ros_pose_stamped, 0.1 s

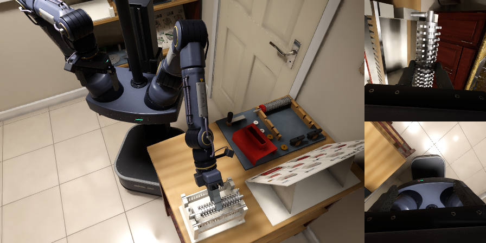R 308 18 368, 0 0 -100, 0 -100 0, 110. L 562 467 158, 59 37 -72, 61 38 70, 37. Base. Camera 875 444 969, -60 -15 -79, -21 98 -3
right_pose: {position: {x: 0.3085, y: 0.0181, z: 0.3675}, orientation: {x: 1.000, y: 0.000, z: -0.001, w: 0.001}}
right_gripper: {position: 0.1100}
left_pose: {position: {x: 0.5622, y: 0.4670, z: 0.1579}, orientation: {x: 0.449, y: 0.811, z: 0.328, w: 0.183}}
left_gripper: {position: 0.0370}
base: {forward: 0.0000, left: 0.0000, turn_left: 0.000}

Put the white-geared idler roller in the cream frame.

right_pose: {position: {x: 0.3082, y: 0.0180, z: 0.3676}, orientation: {x: 1.000, y: 0.000, z: -0.001, w: 0.000}}
left_pose: {position: {x: 0.5621, y: 0.4671, z: 0.1538}, orientation: {x: 0.449, y: 0.810, z: 0.329, w: 0.184}}
left_gripper: {position: 0.0012}
